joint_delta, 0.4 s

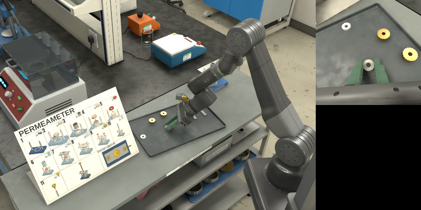R joints -42 47 94 82 31 62, 381 429 22, 2 70 -72, 100 -2 0, 21. Torso joints 478. Base. Camera -778 572 1140, 76 -6 -65, -7 -100 1

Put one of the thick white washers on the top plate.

R547423559473498539479 B500500500
